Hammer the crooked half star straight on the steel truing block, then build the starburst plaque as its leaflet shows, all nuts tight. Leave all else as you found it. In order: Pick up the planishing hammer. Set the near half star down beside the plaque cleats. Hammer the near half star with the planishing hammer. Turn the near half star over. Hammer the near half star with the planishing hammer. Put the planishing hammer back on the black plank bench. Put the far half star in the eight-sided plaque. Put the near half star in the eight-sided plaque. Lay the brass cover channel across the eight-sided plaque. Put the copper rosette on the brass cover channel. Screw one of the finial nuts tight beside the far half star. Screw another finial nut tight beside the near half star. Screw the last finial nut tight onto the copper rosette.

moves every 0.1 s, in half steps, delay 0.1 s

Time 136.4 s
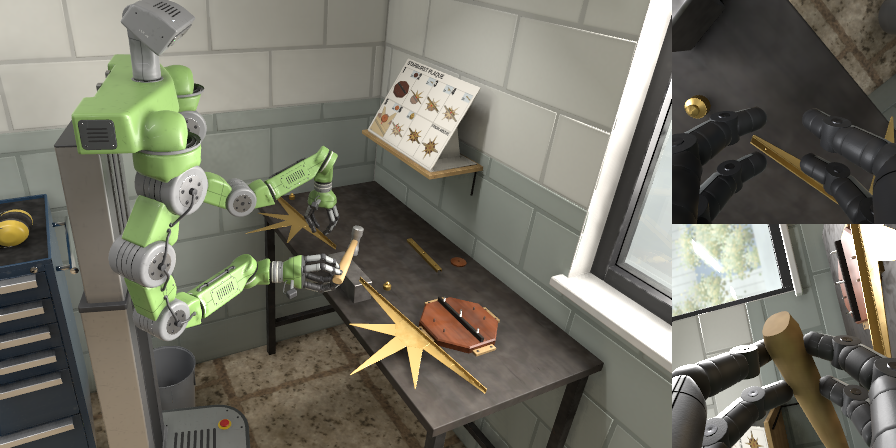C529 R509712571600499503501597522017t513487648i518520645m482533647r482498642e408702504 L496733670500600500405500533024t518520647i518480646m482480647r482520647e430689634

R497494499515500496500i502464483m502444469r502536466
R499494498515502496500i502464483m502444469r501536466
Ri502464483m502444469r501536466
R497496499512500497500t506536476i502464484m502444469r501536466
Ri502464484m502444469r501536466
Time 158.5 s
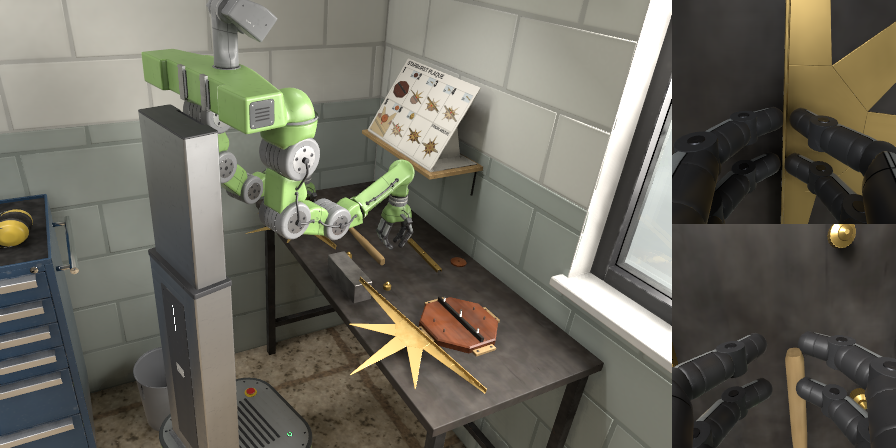C529 R557730646500600502408500461019t518482645i518517645m482516645r482484645e502683594 L477755732500600500415500447002t518510646i518492647m482491647r482508646e430697670

R533472451498504501500i500503501m500504501r500497501 Lt500496501i500500499r500501500
R533470451498504501500t500498501 L499500498t500495498i500511496m500509496r500490496
R533470451r500498501 Lt500482489i500530483m500528483r500470483
R533470451497502499500 Lt500471479i500543468m500542467r500458468
R530472454 L499498498t500469476i500545461m500544461r500455462
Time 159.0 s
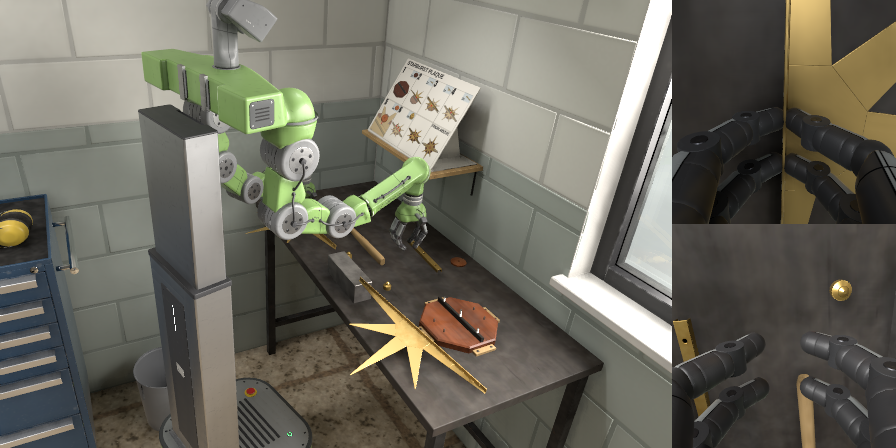C529 R567723634500600501407500463023t518480646i518519646m482520646r482481646e505678590 L477755732500600500415500447000t518506646i518494646m482494647r482506646e430697670

R520482470500502500500 L500490496t500470478i500545462m500544462
R506492489500502500500 L501482493r500456463
R499498498 L503476492498500501500
L504470489497500503500
L505460487495500509500
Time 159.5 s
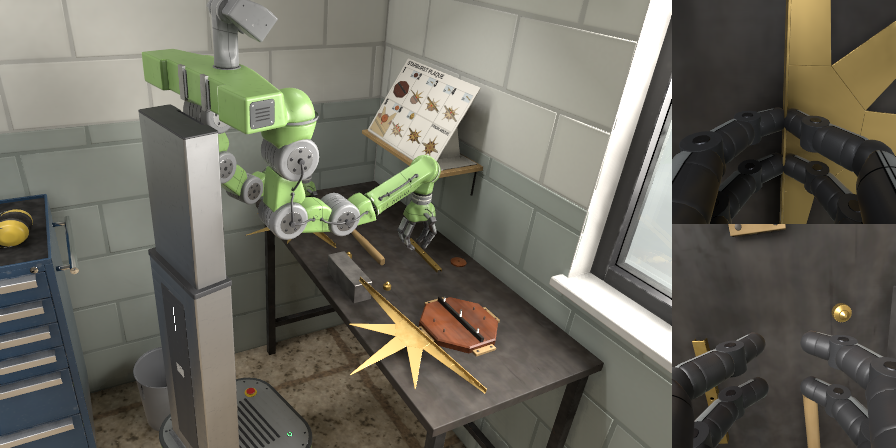C529 R571719628500600500406500465023t518480646i518520646m482520646r482480647e507676588 L477753731500600500415500447000t518505645i518495646m482495646r482505646e430697670

L508450483491500515500
L512444482490500517500
L512448482489500515500
L507466486493500509500
hold
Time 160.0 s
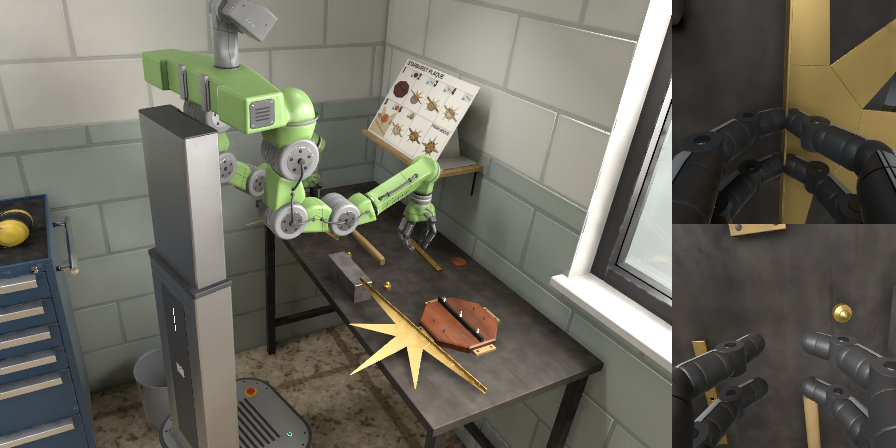C529 R571719628500600500406500465023t518480646i518520646m482520646r482480647e507676588 L479741727490599493416488448000t518506645i518495646m482495646r482505646e436690673

L499496498
Li500544463m500543463
L501496497499502503500
L509494485499518503500
L517492473498536501500
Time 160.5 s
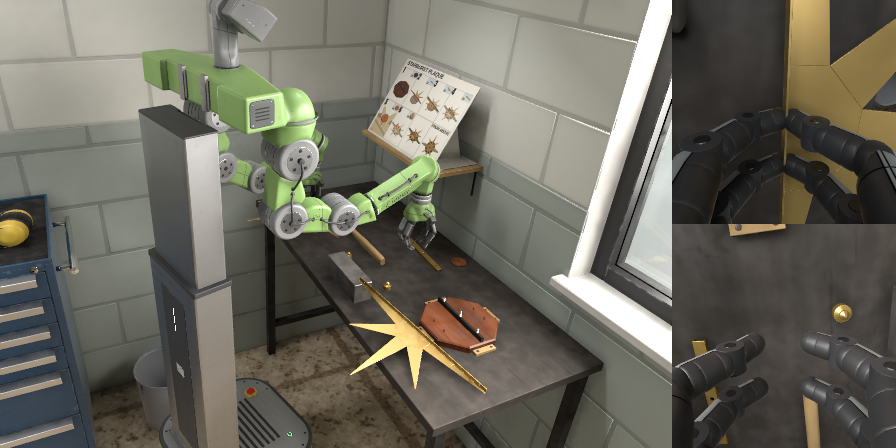C529 R571719628500600500406500465023t518480646i518520646m482520646r482480647e507676588 L479740726488599492416485448000t518506645i518495646m482495646r482505646e437689674

L522492465497546499500
L522492465496548500500
L523490466496548502500
L523490468498548501500
L523492466497548499500
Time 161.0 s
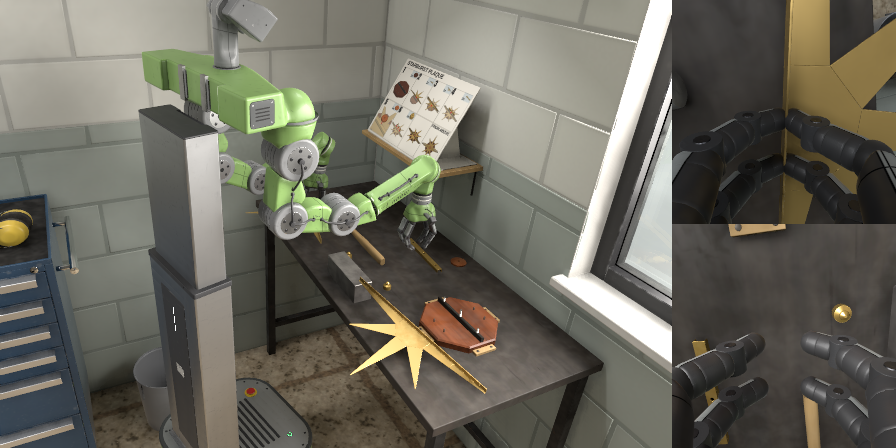C529 R571719627500600500406500465023t518480646i518520646m482520646r482480647e507676588 L484739720486599495403485480000t518506645i518495646m482495646r482505646e438687669

L523492466497548499500
L523492466496548500500
L523490466496546502500
L521490467498546501500
L521492467497546499500
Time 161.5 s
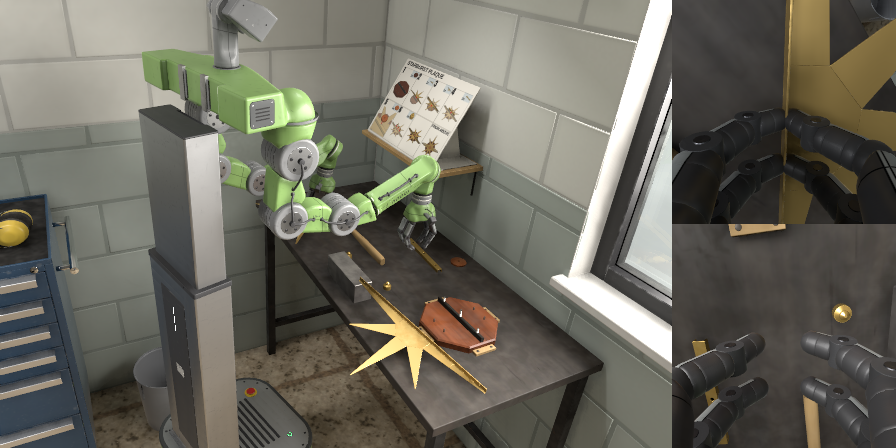C529 R571719628500600500406500465023t518480646i518520646m482520646r482480647e507676588 L491737710485599500405486527000t518506645i518495646m482495646r482505646e439686665

L523492466497548499500
L523490466497548499500
L521490467497546499500
L521492467497546499500
L521492467497546499500t500469477i500543464m500543464r500456462
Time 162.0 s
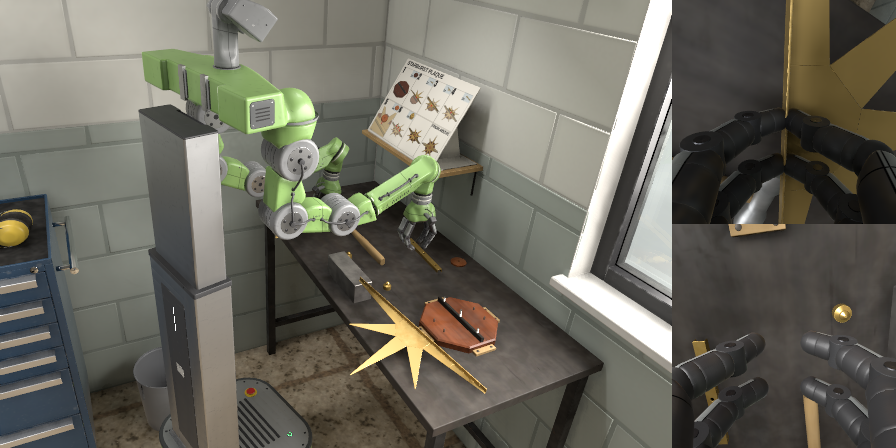C529 R571719628500600500406500465023t518480646i518520646m482520646r482480647e507676588 L498736702487599503425488565000t518506645i518495646m482495646r482505646e440685661

L521492467497546499500
L523490468499548498500
L522490469498548496500
L521490467497546497500
L521490467497546499500
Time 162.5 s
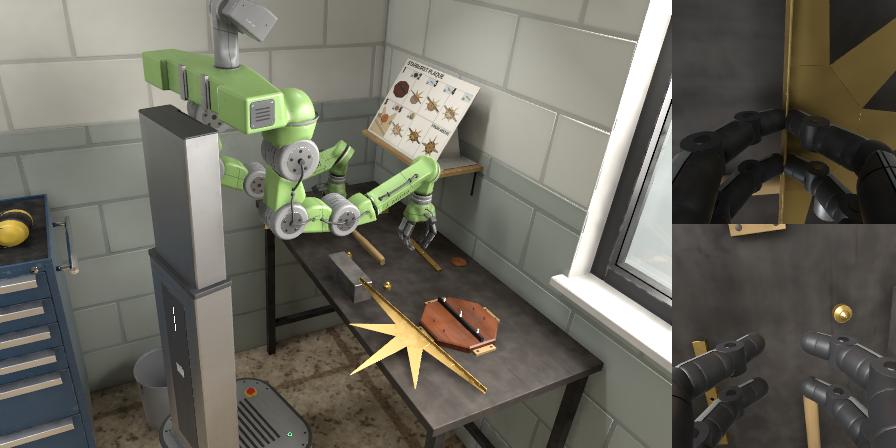C529 R571719628500600500406500465023t518480646i518520646m482520646r482480647e507676588 L504734694491599506459491591000t518506645i518495646m482495646r482505646e441684658

L521492467499548498500
L521492467498548496500
L521490467497546497500
L521490467497546497500
L522490469498548496500
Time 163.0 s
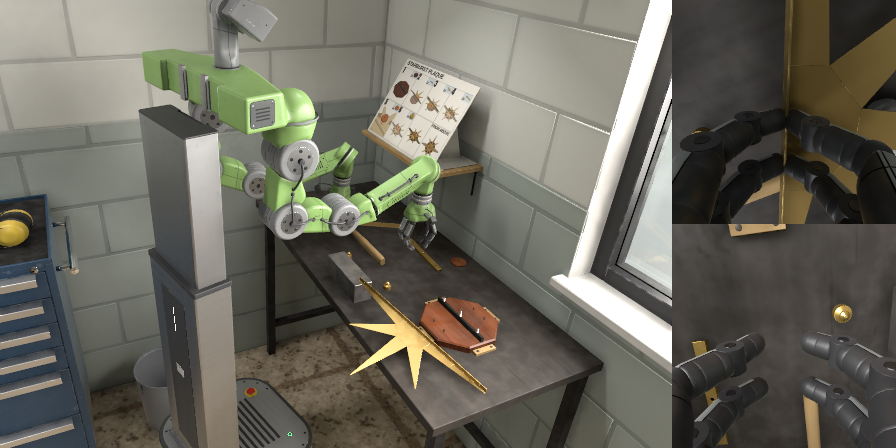C529 R571719627500600500406500465023t518480646i518520646m482520646r482480647e507676588 L510733685495600506500494600000t518506645i518495646m482495646r482505646e441683655

L522492469498548496500
L522490469497546497500
L522490469497546497500
L521490467498548496500
L518492471498544496500
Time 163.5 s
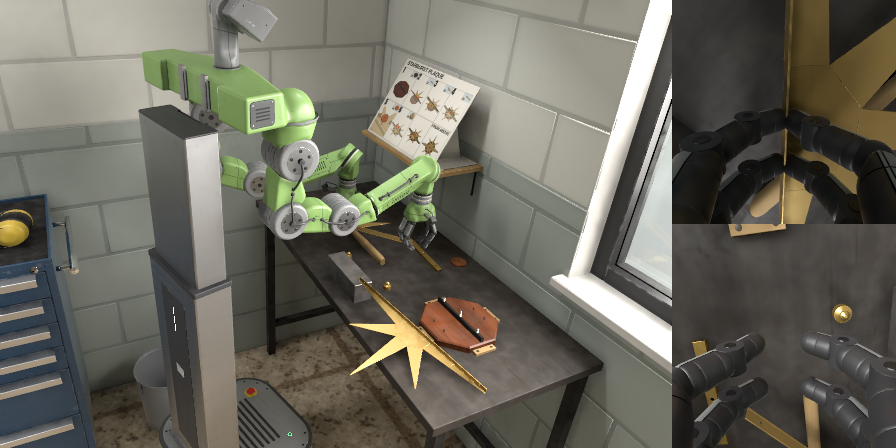C529 R571719627500600500406500465023t518480646i518520646m482520646r482480647e507676588 L517731677500600504542496591000t518506645i518495646m482495646r482505646e443682653

L511492480499528498500
hold
hold
Le496490500
hold
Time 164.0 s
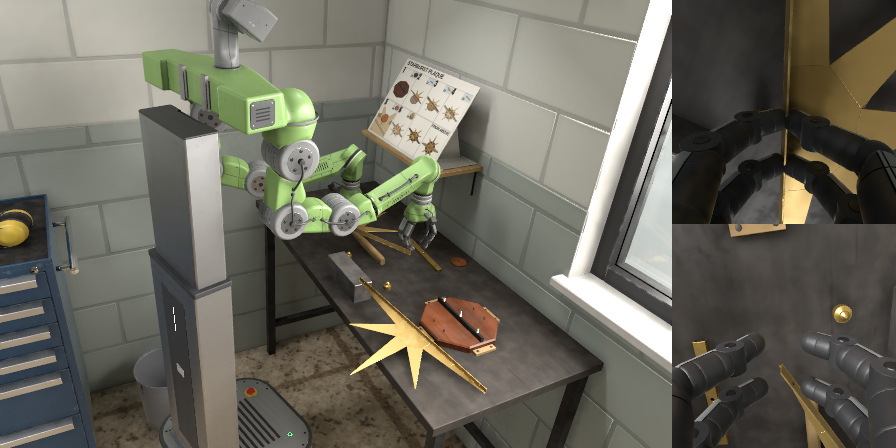C529 R571719627500600500406500465023t518480646i518520646m482520646r482480647e507676588 L520731673501600503560497580000t518506645i518495646m482495646r482505646e445681652

L498496501501500497500
hold
hold
L497496499
hold
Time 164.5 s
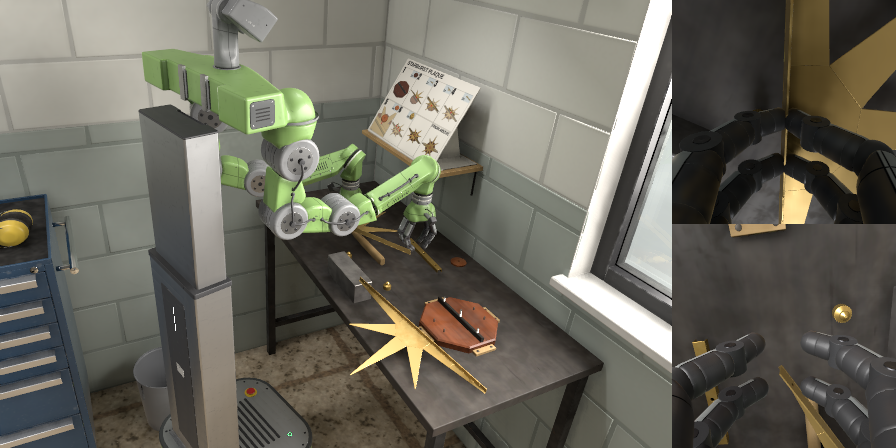C529 R571719627500600500406500465023t518480646i518520646m482520646r482480647e507676588 L520731673502600503560496580000t518506645i518495646m482495646r482505646e444680652

L496496500i500543465r500455461
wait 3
B501498498
B504490491
B509480480
B513469470
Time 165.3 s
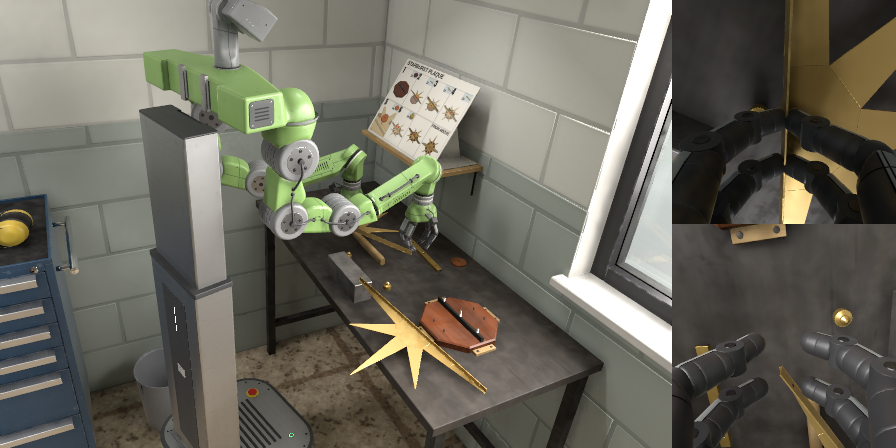C529 R573719625500600500406500466023t518480646i518520646m482520646r482480647e509676587 L522730671503600503561496579000t518506645i518495646m482495646r482505646e446680651

B517459461
L508498492 B520450453
B522444447
B523440443
B523439441
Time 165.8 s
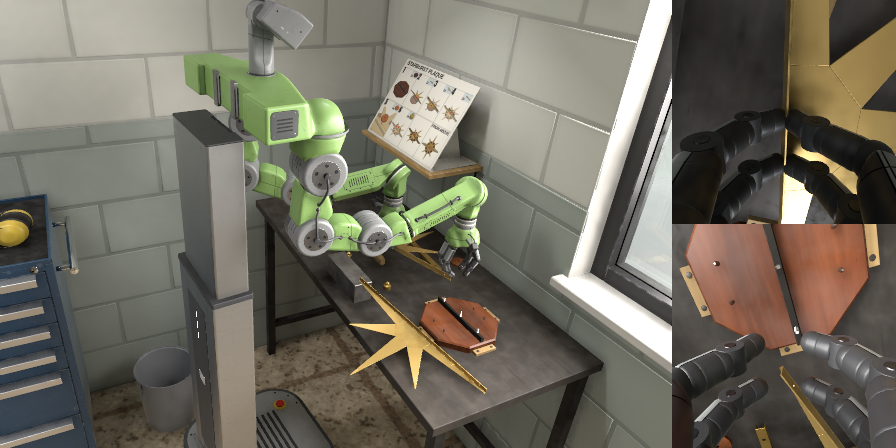C529 R600719587500600500402500482023t518480646i518520646m482520646r482480647e528676564 L557731642503600502573496568000t518506645i518495646m482495646r482505646e475680637

B523439441
B522441444
B521445448
B519452454
B516461462
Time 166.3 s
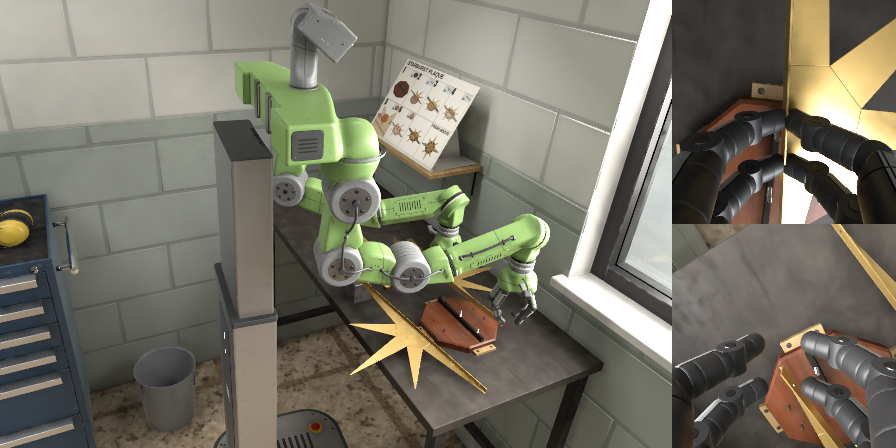C529 R623719535500600500400500502023t518480646i518520646m482520646r482480647e548676526 L592731597503600502585496552000t518506645i518495646m482495646r482505646e511680609

B513469470
B509480480
B504491491
hold
hold
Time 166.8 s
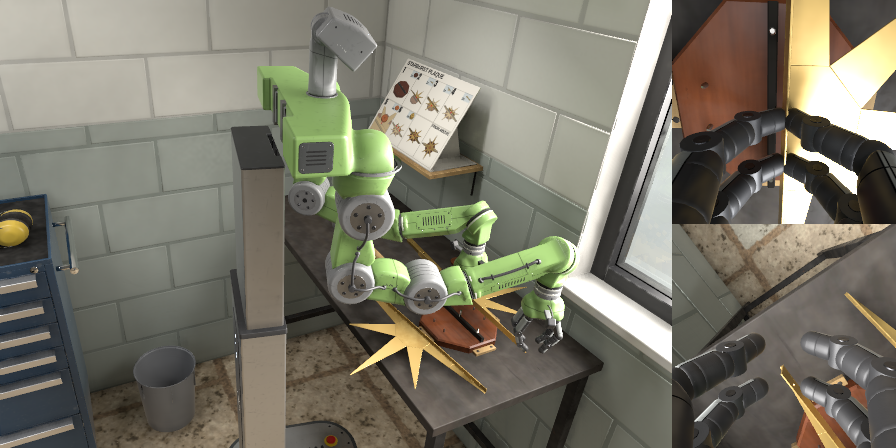C529 R629719514500600501401500510023t518480646i518520646m482520646r482480647e554676508 L603731578503600502589496545000t518506645i518495646m482495646r482505646e526680594

hold
hold
hold
Li500542466m500542465r500455460
hold
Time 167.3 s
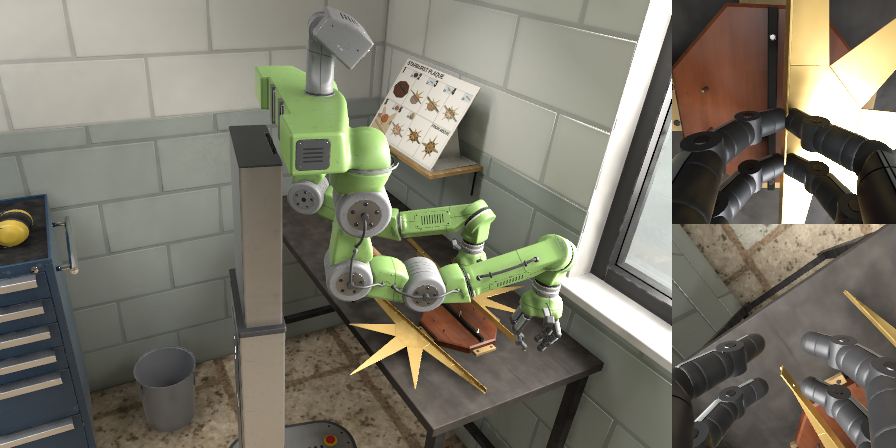C529 R629719515500600500400500510023t518480646i518520646m482520646r482480647e554676509 L603731580503600502589496545000t518506645i518495646m482495646r482505646e526680594

hold
hold
L495518498500500496500
L495538493501502493500
L494546492501502493500
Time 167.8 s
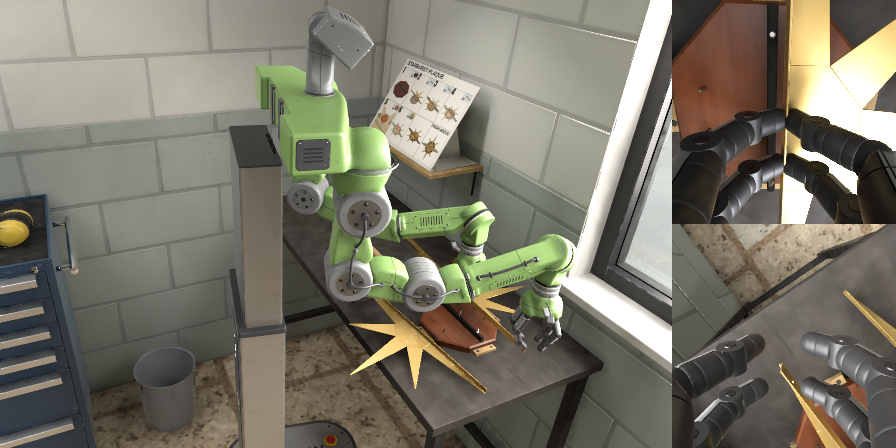C529 R629719515500600500400500510023t518480646i518520646m482520646r482480647e554676508 L603733579505600502589495545000t518506645i518495646m482495646r482505646e525681594

L496538495501502493500
L495532498
L496524502
L498514501
hold
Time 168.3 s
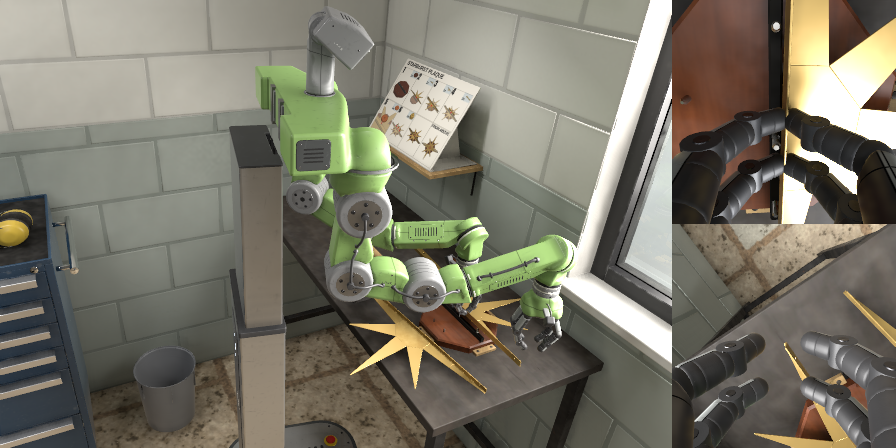C529 R629719515500600500400500510023t518480646i518520646m482520646r482480647e554676508 L602743578508600503590492544000t518506645i518495646m482495646r482505646e522686594

hold
hold
L499504498504498498500
L500510496506496499500
hold
hold
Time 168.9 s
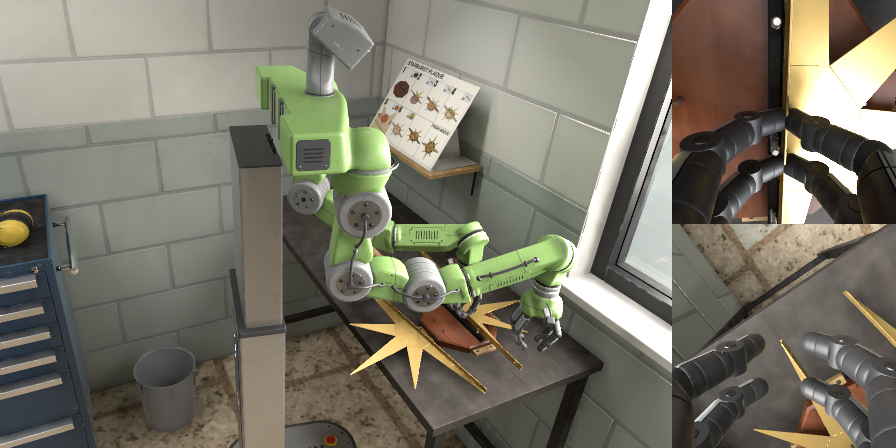C529 R629719515500600500400500510023t518480646i518520646m482520646r482480647e554676508 L603745577507600505589491545000t518506645i518495646m482495646r482505646e523687593

hold
hold
L497498499
L497502499
L498504501
L498504501
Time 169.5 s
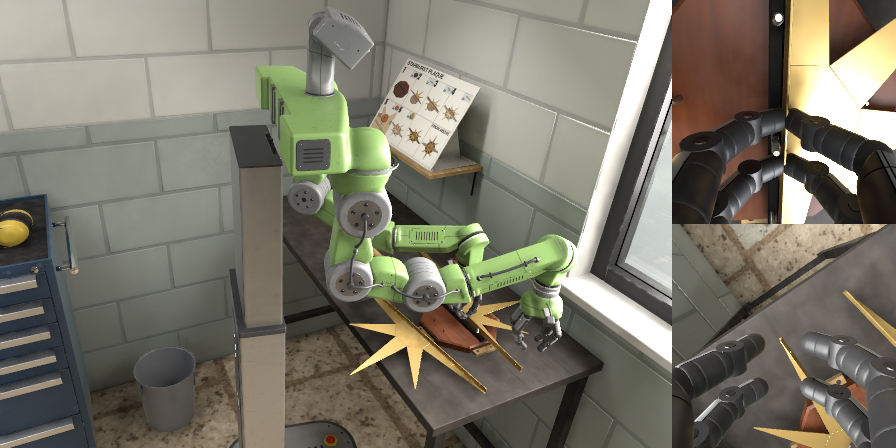C529 R629719515500600500400500510023t518480646i518520646m482520646r482480647e554676508 L603746577507600505589491545000t518506645i518495646m482495646r482505646e523687593

L498504501
L496506502
L496506502
L496496502t500468476i500542467m500542466r500455459
hold
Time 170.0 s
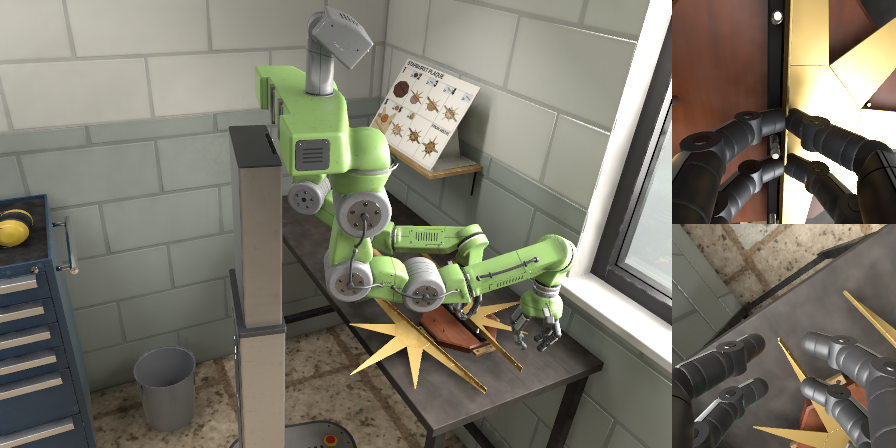C529 R629719515500600500400500510023t518480646i518520646m482520646r482480647e554676508 L603746577508600505589491545000t518506645i518495646m482495645r482505646e523688593

hold
hold
hold
hold
L498500501501500502500t500482490i500524487m500524486r500473483
Lt500499500i500501500m500501500r500499500
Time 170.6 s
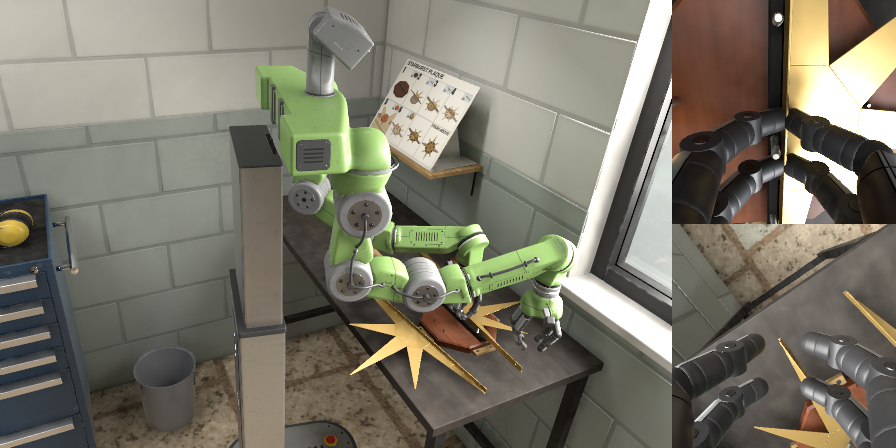C529 R629719515500600500400500510023t518480646i518520646m482520646r482480647e554676508 L603746577507600505589491545000t518506645i518495646m482495645r482506646e523687593

L498502501t500501500i500499500m500499500r500501500
Lt500501499i500499500m500499500
Lt500501499i500498500m500498500r500500499
L496498502t500501499i500497500m500497500r500501499
L496480502t500508500i500488501m500489501r500509500
L498460501t500515500i500480500m500480501r500516500
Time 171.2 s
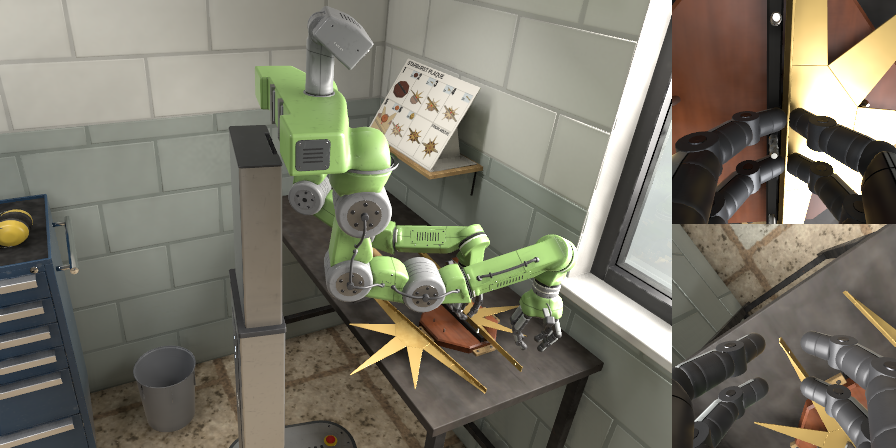C529 R629719515500600500400500510023t518480646i518520646m482520646r482480647e554676508 L603746577507600505589492545001t518510646i518493646m482493645r482509646e524687593

L500446500t500515501i500483500r500516500
L498448501t500508500i500490500m500490500r500510500
L497466499t500503500
L497488499500500500500
hold
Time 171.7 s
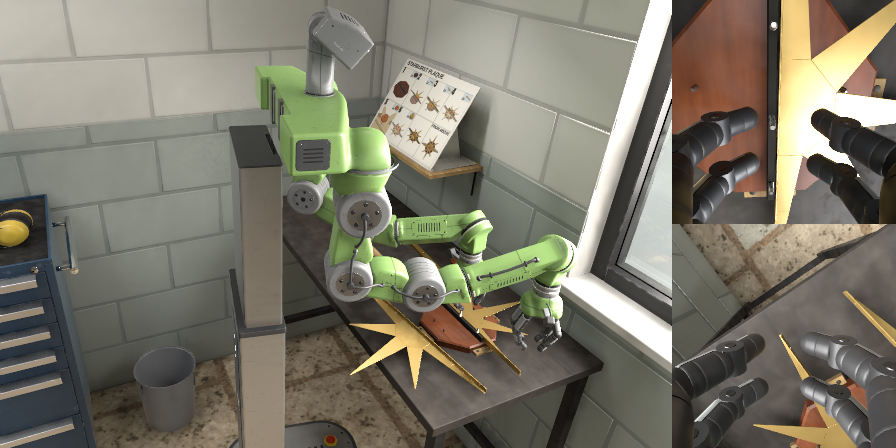C529 R629719515500600500400500510023t518480646i518520646m482520646r482480647e554676508 L603735577507600505589491545036t518526646i518474646m482474646r482526646e524683593

hold
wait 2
R460504533500490500500 L494494522497464499500
R424510565500478500500 L493492540495430498500
R404512580500472500500 L491492541493414499500
R402510581500472500500 L492496532493414499500
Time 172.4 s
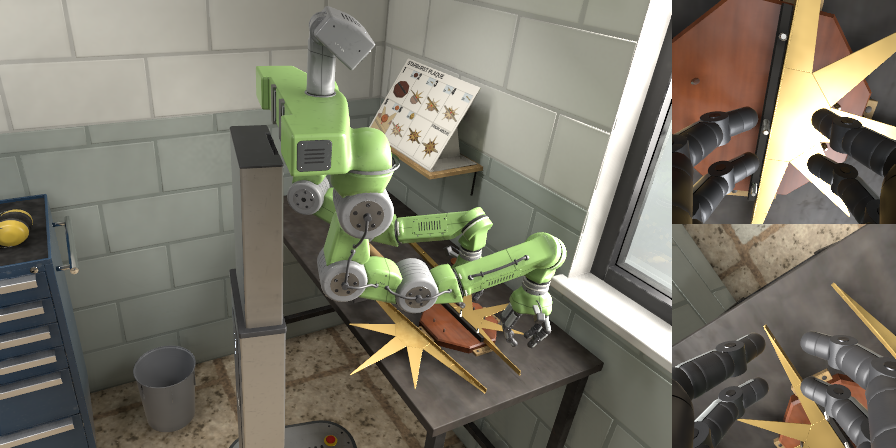C529 R624720519500600500400500505023t518480646i518520646m482520646r482480647e548678510 L603735580506600505580492559036t518526646i518474646m482474646r482526646e524684594

R402512577504470500500 L495498524495414498500
R404514571511468500500 L498502520496414500500
R403516568517464499500 L499502518496414500500
R399516565519462498500 L499502518496414500500
R394518563517460499500 L496504517496414500500
